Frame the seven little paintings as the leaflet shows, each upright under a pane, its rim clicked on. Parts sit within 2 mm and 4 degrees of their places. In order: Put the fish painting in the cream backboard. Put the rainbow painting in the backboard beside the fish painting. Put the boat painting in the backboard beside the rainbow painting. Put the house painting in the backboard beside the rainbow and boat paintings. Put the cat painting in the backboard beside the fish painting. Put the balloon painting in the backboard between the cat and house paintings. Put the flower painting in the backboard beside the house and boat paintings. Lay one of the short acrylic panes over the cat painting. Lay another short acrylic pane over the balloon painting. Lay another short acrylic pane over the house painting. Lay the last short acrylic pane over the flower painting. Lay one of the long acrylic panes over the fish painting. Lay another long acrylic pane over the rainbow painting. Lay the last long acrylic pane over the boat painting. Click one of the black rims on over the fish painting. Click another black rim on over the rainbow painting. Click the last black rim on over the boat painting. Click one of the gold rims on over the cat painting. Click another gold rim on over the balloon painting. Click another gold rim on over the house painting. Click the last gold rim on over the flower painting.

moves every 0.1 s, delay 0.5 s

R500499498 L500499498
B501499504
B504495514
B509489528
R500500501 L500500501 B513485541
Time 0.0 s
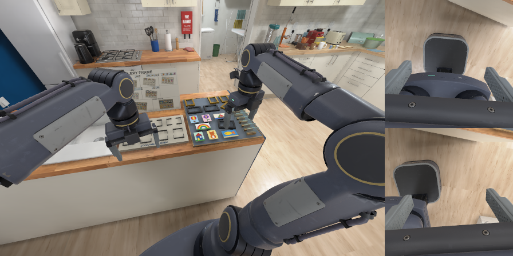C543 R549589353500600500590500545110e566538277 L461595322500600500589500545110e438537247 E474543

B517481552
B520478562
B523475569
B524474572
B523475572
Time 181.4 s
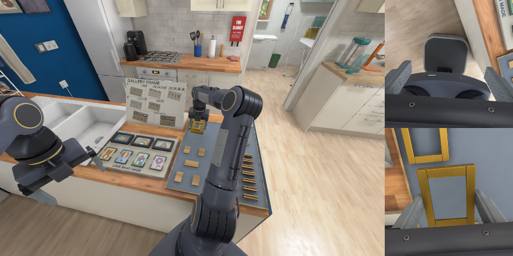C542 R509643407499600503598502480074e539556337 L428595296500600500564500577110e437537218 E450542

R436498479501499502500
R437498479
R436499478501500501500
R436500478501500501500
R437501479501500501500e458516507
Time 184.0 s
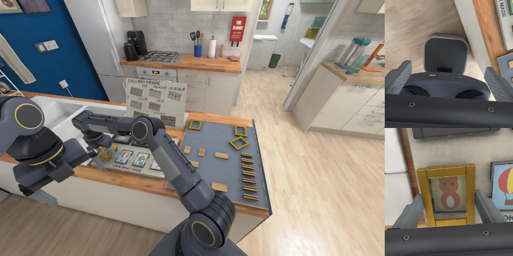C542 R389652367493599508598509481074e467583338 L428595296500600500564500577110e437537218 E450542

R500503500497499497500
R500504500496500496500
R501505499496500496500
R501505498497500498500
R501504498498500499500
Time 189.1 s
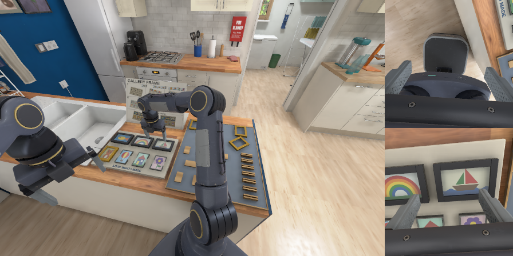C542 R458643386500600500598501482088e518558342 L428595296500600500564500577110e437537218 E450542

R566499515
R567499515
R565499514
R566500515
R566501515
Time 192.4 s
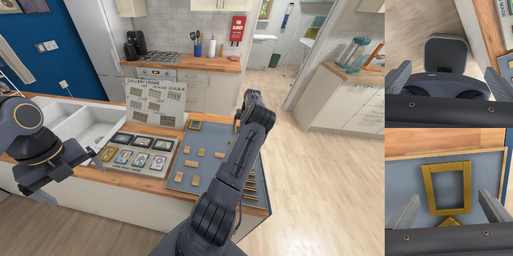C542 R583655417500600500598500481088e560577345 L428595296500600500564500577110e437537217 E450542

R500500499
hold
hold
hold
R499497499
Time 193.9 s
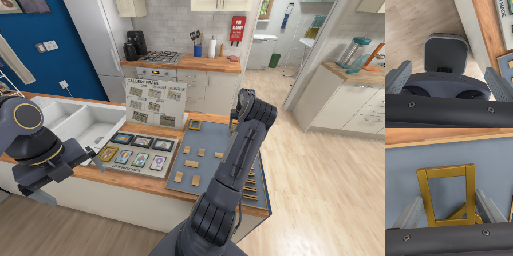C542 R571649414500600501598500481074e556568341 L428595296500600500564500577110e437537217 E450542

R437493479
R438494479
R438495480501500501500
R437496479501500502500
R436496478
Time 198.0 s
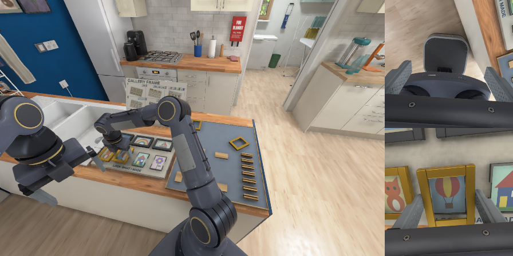C542 R413652363493599508598508482074e490568343 L428595296500600500564500577110e437537218 E450542

R500504500496500496500
R501505499496500496500
R501504499
R501504499499500499500
R501504499
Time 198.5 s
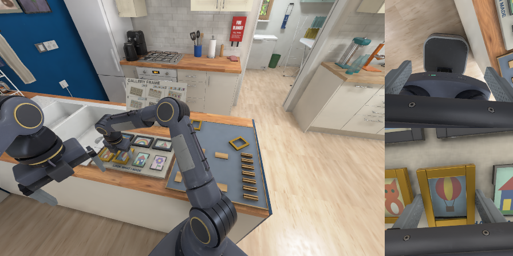C542 R413654364494600506598507481074e488570344 L428595296500600500564500577110e437537218 E450542

R501506499
R501509499
R501511499
R501513499
R501515499
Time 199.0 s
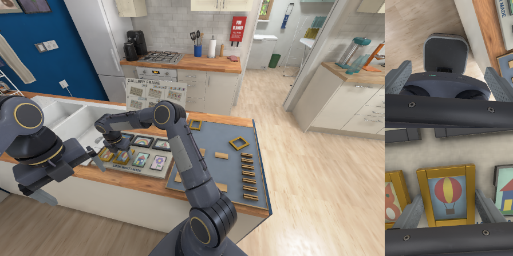C542 R413656364499600500598501481074e486573345 L428595296500600500564500577110e437537218 E450542

R501500500
hold
hold
hold
hold
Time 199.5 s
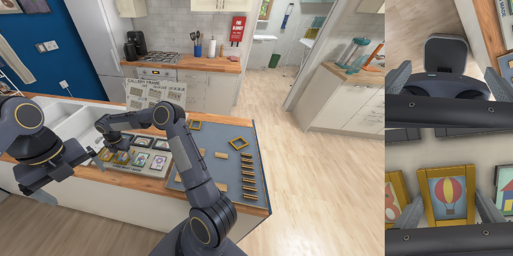C542 R412657364499600500598501481074e484574346 L428595296500600500564500577110e437537218 E450542

hold
R501498499
hold
R501497499
hold
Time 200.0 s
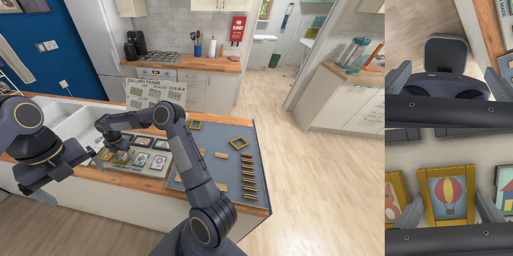C542 R413657364499600500598501481074e485573345 L428595296500600500564500577110e437537218 E450542

hold
R501499499
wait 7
R501499499500500500510
hold
hold
hold
hold
hold
R500497499
R501486499
R507476500500501500504
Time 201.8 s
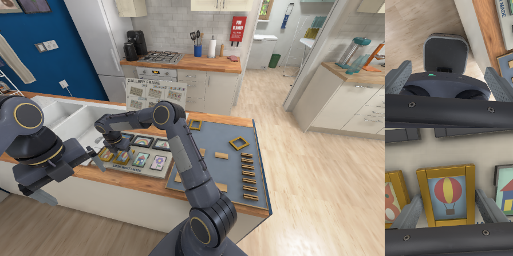C542 R413657364499600500598501481084e485573345 L428595296500600500564500577110e437537218 E450542

R525476503500503500500
R543482506500506500500
R556486508500508500500
R562490510500509499500
R565492510500509499500e548479491
R564494509500509500500
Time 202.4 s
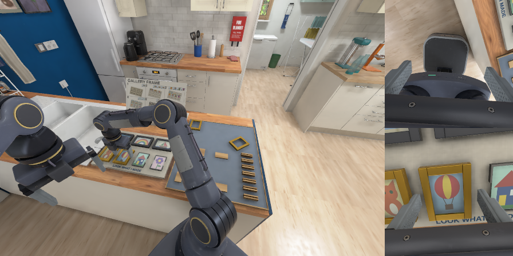C542 R415650364499600500598501480084e491568344 L428595296500600500564500577110e438537218 E450542

R565496510499510500500
R565496510499510499500
R564496510500509499500
R563497509500509500500
R564498509500509500500
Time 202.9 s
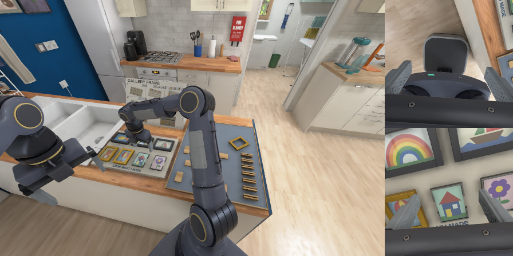C542 R444644369500600501594501466088e511557340 L428595296500600500564500577110e437537218 E450542

R566498509500509499500
R566498510500510499500
R564499510500510500500
R563499509500509500500
R564499509500509499500
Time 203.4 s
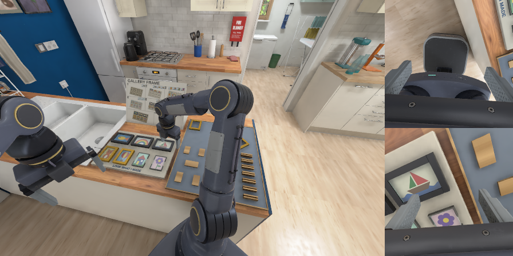C542 R482643376499600500585501448088e533547326 L428595296500600500564500577110e437537218 E450542

R565500510500509499500
R565500510500509499500
R566501510500510499500
R563501509500509500500
R561502508500509500500e513511511
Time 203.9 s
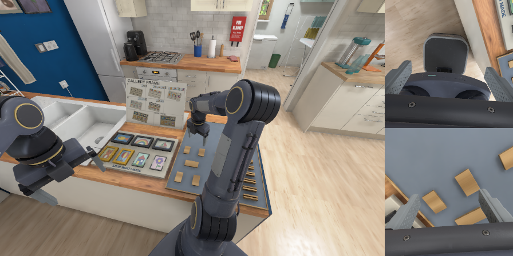C542 R514643382499600500576501435088e538544318 L428595296500600500564500577110e437537218 E450542

R557503508501508499500
R548504506501507499500
R537504505500505499500
R525505503500504499500
R514506501
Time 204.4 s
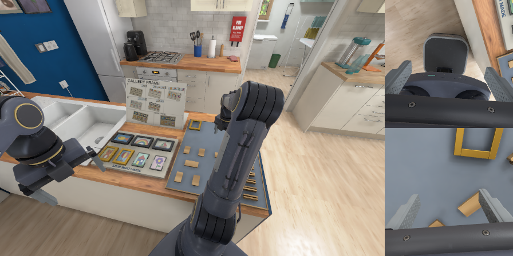C542 R553643389500600500562500422088e544547322 L428595296500600500564500577110e437537218 E450542

R507503499501501500500
hold
R500499499
hold
R499501498
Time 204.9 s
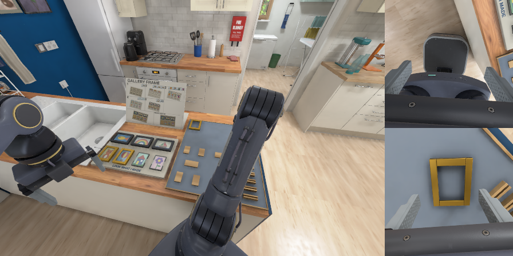C542 R573646392500600500554499416088e548552327 L428595296500600500564500577110e437537218 E450542

R498506497500501500500
R497512497500503500500
R497517497500503500500
R498519496500503500500
R499517497
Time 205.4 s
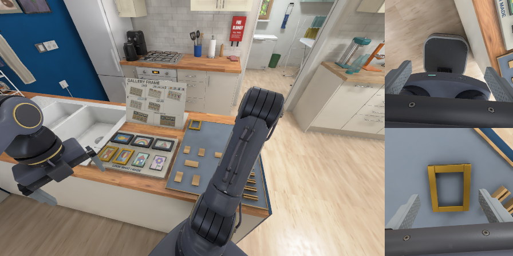C542 R575647392500600500553500415088e548552327 L428595296500600500564500577110e437537218 E450542

R499514498
R499509499
R500504499500500500474
hold
hold
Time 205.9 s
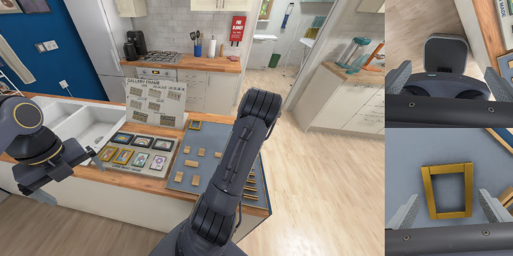C542 R574656391500600500549500413088e549554330 L428595296500600500564500577110e437537218 E450542

hold
hold
hold
R500497499
R499489498
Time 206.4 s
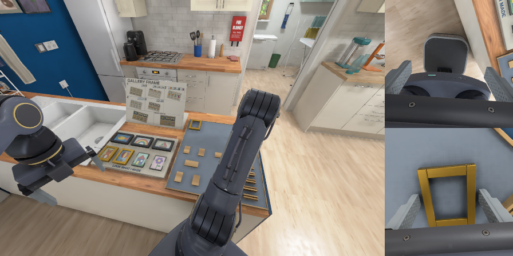C542 R573659391500600500549500413086e550556331 L428595296500600500564500577110e437537218 E450542

R494480497500499500500
R481475494500496501500
R466474491501494501500
R453477488501492501500
R444482486501490501500
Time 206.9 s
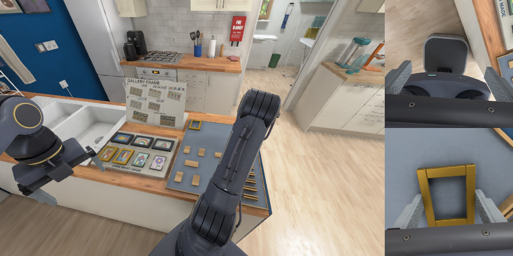C542 R573658391500600500549500413074e549555331 L428595296500600500564500577110e437537218 E450542

R439486485501488501500
R440489485501488501500
R439491485501489501500
R438493484501489501500
R438494485501489501500
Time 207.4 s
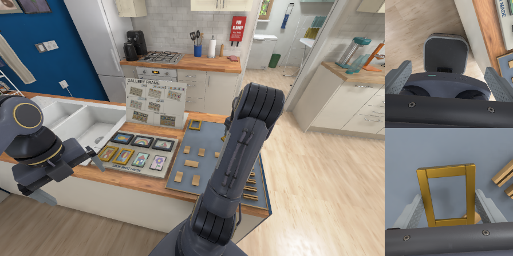C542 R553645386499600501560502420074e542545319 L428595296500600500564500577110e437537218 E450542

R438494485501489501500
R437496484501488501500
R437497484501488501500
R438498484502489501500
R438499484502489501500e493507520
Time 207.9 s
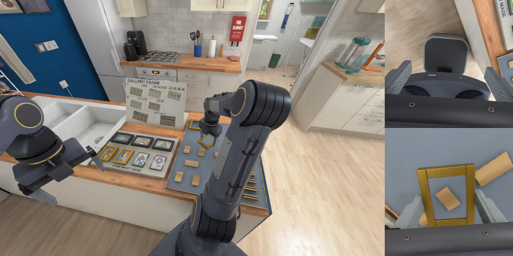C542 R523642379498600503574503433074e539541313 L428595296500600500564500577110e437537218 E450542

R437500484502488501500
R440501485501489501500
R439503484501489501500
R438504484502489501500
R441506485502489501500
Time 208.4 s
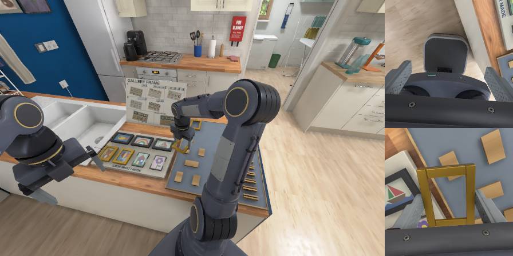C542 R488640371496600505587506451074e536542316 L428595296500600500564500577110e437537218 E450542

R449509487502490501500
R459512490502492501500
R470513492501495501500e477515515
R482514495501497500500
R494512498
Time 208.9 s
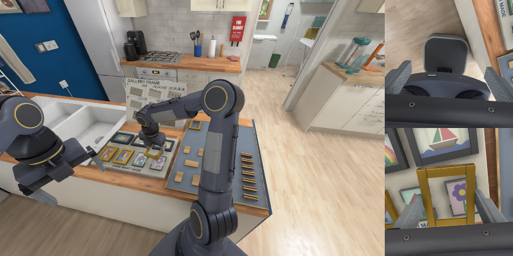C542 R454642363494600506595507471074e525549331 L428595296500600500564500577110e437537218 E450542

R499507499
hold
hold
hold
R501500498
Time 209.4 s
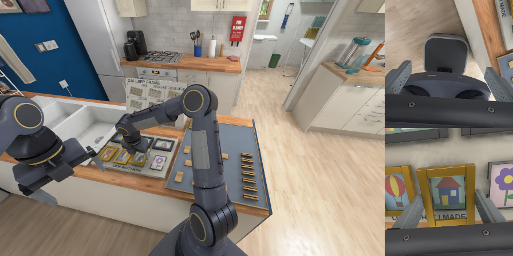C542 R437649358493599508598508482074e510556339 L428595296500600500564500577110e437537218 E450542

R501503498500499500500
R501504498
R501505499
R500504500
R499502502
R498500502499500500500
R500502500497500498500
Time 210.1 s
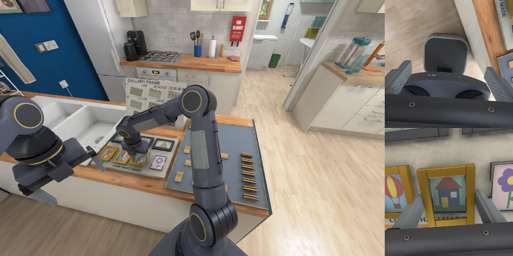C542 R437652358493599508598508482074e509557340 L428595296500600500564500577110e437537218 E450542

R500504499496500496500
R500504499496500496500
R500504498497500497500
R501504498498500498500
R501504499
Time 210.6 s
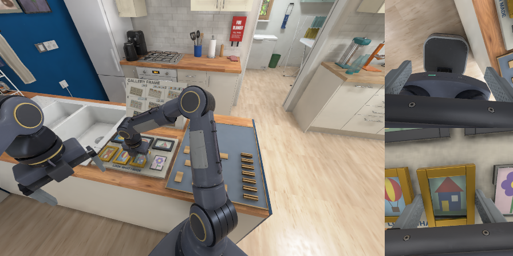C542 R437654359494600506598507482074e508559342 L428595296500600500564500577110e437537218 E450542

R501505499
R501507499
R501510499
R501512499
R500499499
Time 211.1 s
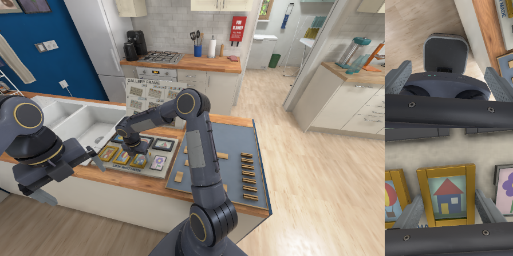C542 R437656359500600501598500482074e505562344 L428595296500600500564500577110e437537218 E450542

hold
hold
hold
hold
hold
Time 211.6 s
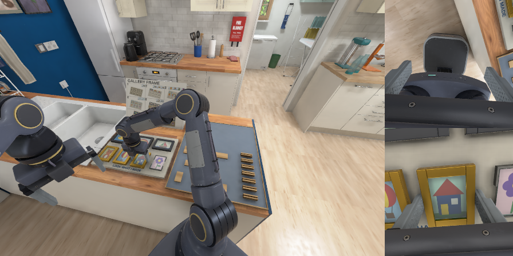C542 R436657359500600500598500482074e504562345 L428595296500600500564500577110e437537218 E450542

R501498498
R501497498
hold
hold
R501499499
hold
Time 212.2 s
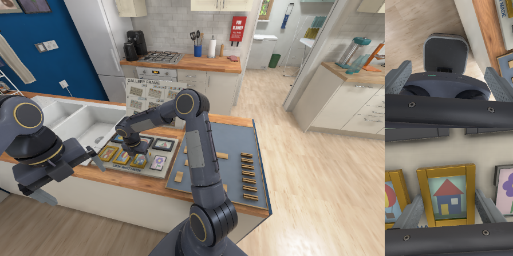C542 R437656359500600500598500482074e505562344 L428595296500600500564500577110e437537218 E450542

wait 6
R501499499500500500510
hold
hold
hold
R500496499
R501485499
R505475502500497500524
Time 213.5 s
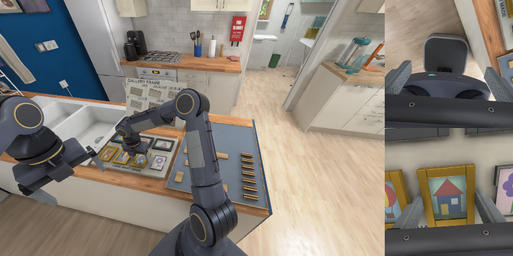C542 R437656359500600500598500482074e505562344 L428595296500600500564500577110e437537218 E450542

R520474512500490500500
R535480523500482500500
R545486532500477500500
R549491536500474500500e534499500
R549494538500473500500e532502501
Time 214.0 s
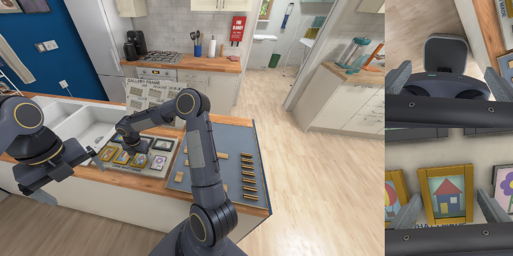C542 R437654359500600500598500482084e506561343 L428595296500600500564500577110e437537218 E450542

R549495540500473500500e527503502
R547496541500473500500e523505503
R547497542500472500500e520509506
R544498542501473500500e517513509
R543498544501473500500
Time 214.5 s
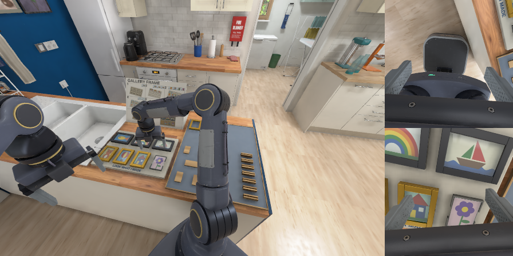C542 R458644375500600500598500521108e525557341 L428595296500600500564500577110e437537218 E450542

R542500544501473499500
R542501546501473499500
R539501546501473500500
R535502542500475500500
R529503535501480499500
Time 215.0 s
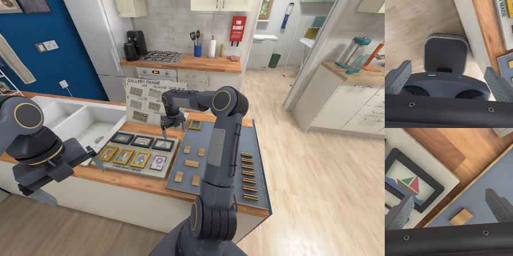C542 R483642399499600500575501567108e535562344 L428595296500600500564500577110e437537218 E450542

R522504529501484499500
R514505520501489500500
R508506511501493500500
R503503504
hold
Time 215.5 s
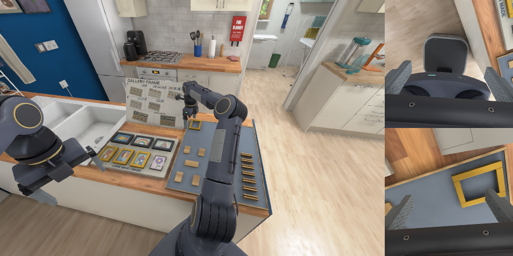C542 R504644424499600499535501594108e537576354 L428595296500600500564500577110e437537217 E450542

hold
R500499498
hold
R500500498
R499506499
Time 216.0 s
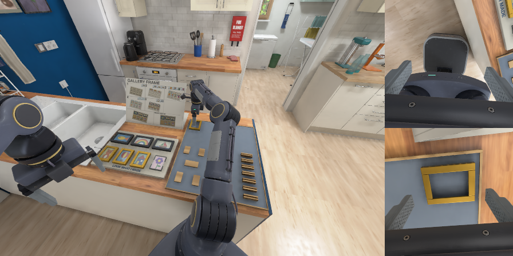C542 R510646432499600500520500598108e535582358 L428595295500600500564500577110e437537217 E450542

R499512499
R499517499500499500500e503509504
R500517498e504510504
R500516498
R499512499
R500507499
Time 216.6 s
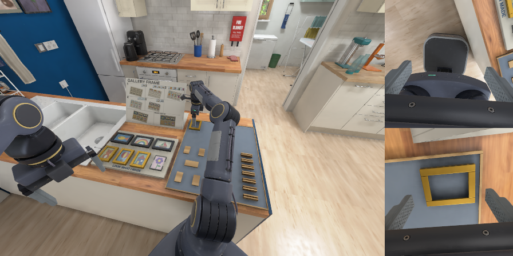C542 R510648432500600500520500598108e535583358 L428595296500600500564500577110e437537217 E450542

R501503499500500500474
hold
hold
R500499498
hold
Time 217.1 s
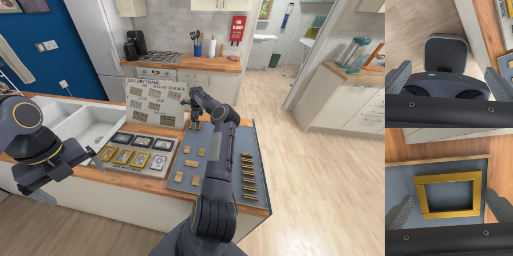C542 R509657432500600500519500598108e537587359 L428595295500600500564500577110e437537217 E450542

hold
R500497499
R499488497
R497478492501500500500
R492472477
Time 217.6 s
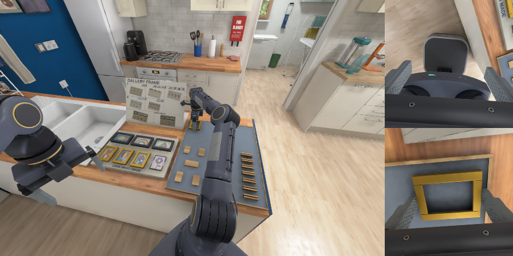C542 R509658432500600500519501598094e537587359 L428595295500600500564500577110e437537217 E450542

R486472461501500501500
R479475448
R473481441501500502500e511460467
R470486438501500502500e507464467
R468490438501500502500e501468469
R465493439501499502500e496473472
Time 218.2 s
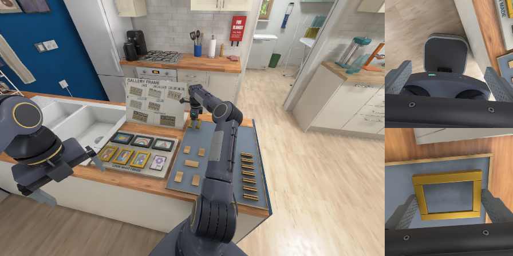C542 R508650428500600500519500598094e539580356 L428595295500600500564500577110e437537217 E450542

R463495440501499502500e493478476
R461498442e491483482
R459500443501500502500e489488488
R460503448e489494495
R462506453501499502500e487499503
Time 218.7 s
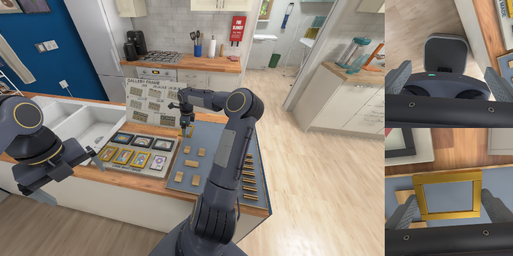C542 R492641394497600504519496598094e543555335 L428595296500600500564500577110e437537218 E450542

R467510461e487503509
R474513471501500501500e487505513
R484515482
R493513492
R499508497
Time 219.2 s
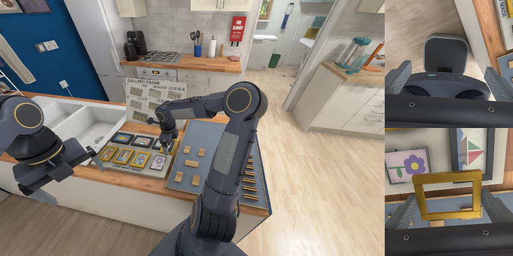C542 R471642364494600507519495598094e537549329 L428595296500600500564500577110e437537218 E450542

hold
hold
R500499498
hold
R500502499
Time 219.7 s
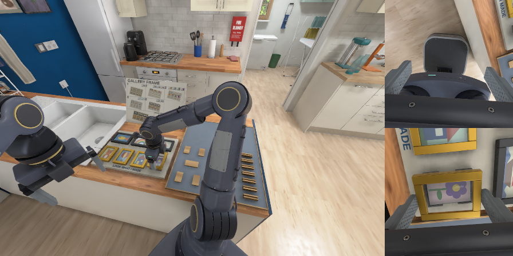C542 R461649354493599508519494598094e532552334 L428595296500600500564500577110e437537218 E450542

R501504499
R501504499
R501504499
R499503500
R498502501
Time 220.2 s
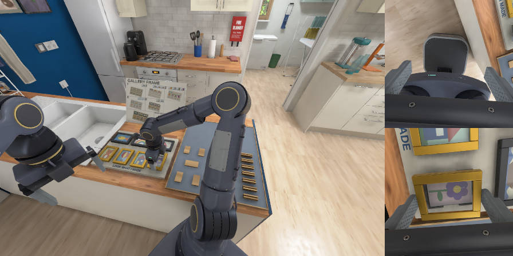C542 R461650353493599508519494598094e532552334 L428595296500600500564500577110e437537218 E450542

R498501501499500499500
R500502500497500497500
R500503499496500496500
R500504499496500496500
R501504499497500497500
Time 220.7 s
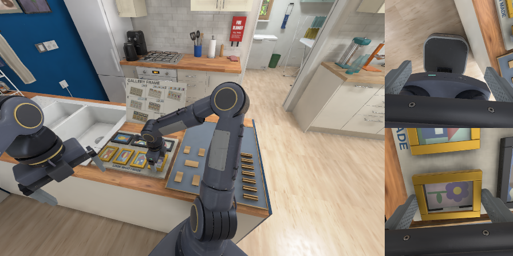C542 R461652354493599508519494598094e531553336 L428595296500600500564500577110e437537218 E450542

R501504498498500499500
R500504498
R500505499
R500507499
R500510499
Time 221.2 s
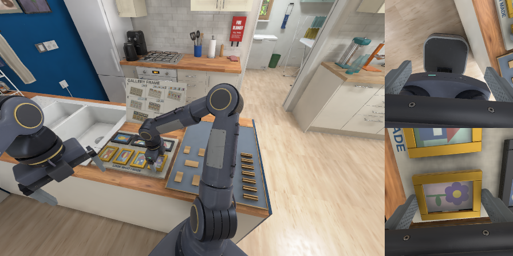C542 R461654354498600502519498598094e529557340 L428595296500600500564500577110e437537218 E450542

R500512499
R500499499
hold
hold
hold
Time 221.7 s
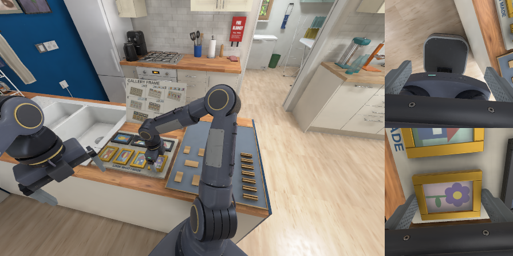C542 R461655355499600500519500598094e527558342 L428595296500600500564500577110e437537218 E450542

L501499498
hold
R500499498
R500498498
R500497498
